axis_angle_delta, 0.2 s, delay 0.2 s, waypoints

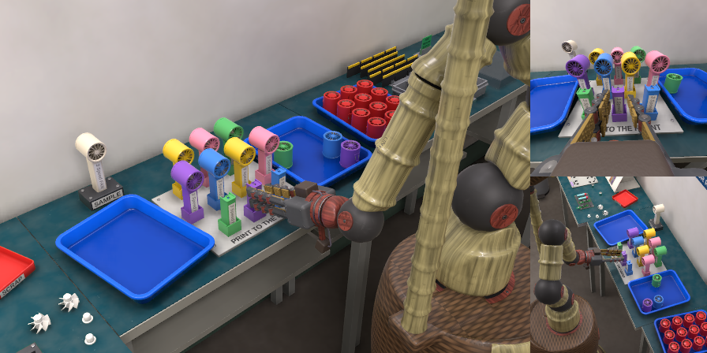R 347 304 886, 92 22 -32, 22 -97 -1, 35. Base. Camera -565 781 1660, 72 -38 -58, -47 -88 -1

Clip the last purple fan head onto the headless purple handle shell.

position: 0.4 -4.7 6.7; rotation: -0.27 0.88 -0.38 20.9; gripper: 5.4
base: 0.1 -0.1 0.0
